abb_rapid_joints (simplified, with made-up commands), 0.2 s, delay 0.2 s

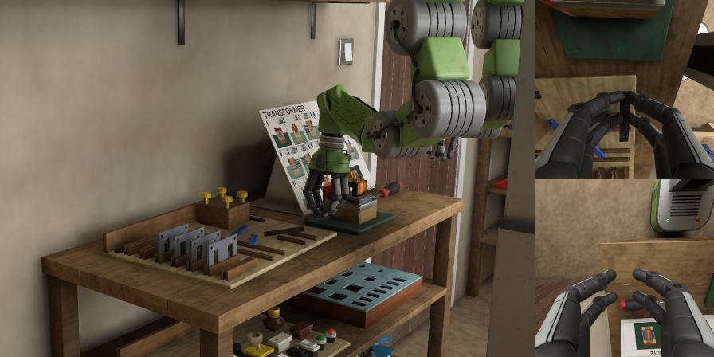R joints 50 -19 74 63 70 -159 -70, 333 -497 135, 0 0 -100, 0 100 0, 22, tips 18 -19 146, 18 19 147, -18 19 147, -18 -19 146. L joints -34 -32 86 46 42 -131 81, 391 21 65, 0 13 -99, -100 -1 0, 1, tips 18 8 145, 18 -9 145, -18 -9 145, -18 10 146. Torso joints 773. Base. Camera -526 1487 536, 58 -78 -22, -80 -60 2
T_ROB_R: MoveAbsJ [50.0,-19.2,73.6,62.6,70.3,-159.5,-70.1], v10, fine, tool0;
T_ROB_R: g_MoveTo 22.0;
T_ROB_R: Set_thumb [18.5,-18.8,146.3];
T_ROB_R: Set_index [18.4,19.2,146.9];
T_ROB_R: Set_middle [-18.4,19.0,146.8];
T_ROB_R: Set_ring [-18.4,-19.4,146.3];
T_ROB_L: MoveAbsJ [-33.9,-32.4,86.1,46.4,41.6,-131.4,80.9], v10, fine, tool0;
T_ROB_L: g_MoveTo 0.8;
T_ROB_L: Set_thumb [18.5,7.6,145.3];
T_ROB_L: Set_index [18.4,-9.2,145.2];
T_ROB_L: Set_middle [-18.4,-9.3,145.4];
T_ROB_L: Set_ring [-18.4,10.1,146.1];
Set_torso [773.1];
Set_base [0.0,0.0,0.0];

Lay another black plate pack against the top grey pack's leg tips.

T_ROB_R: MoveAbsJ [50.0,-19.5,74.5,61.9,70.1,-159.2,-70.3], v20, fine, tool0;
T_ROB_R: Set_thumb [18.5,-18.5,146.4];
T_ROB_R: Set_index [18.4,18.9,146.8];
T_ROB_R: Set_middle [-18.4,18.9,146.8];
T_ROB_R: Set_ring [-18.4,-19.4,146.1];
T_ROB_L: MoveAbsJ [-40.8,-29.5,89.4,48.8,53.3,-145.0,69.5], v300, fine, tool0;
T_ROB_L: g_MoveTo 0.0;
T_ROB_L: Set_thumb [18.5,-5.4,138.3];
T_ROB_L: Set_index [18.4,11.8,134.2];
T_ROB_L: Set_middle [-18.4,11.7,134.4];
T_ROB_L: Set_ring [-18.4,-12.9,134.1];
Set_torso [771.2];
Set_base [0.0,0.1,0.0];
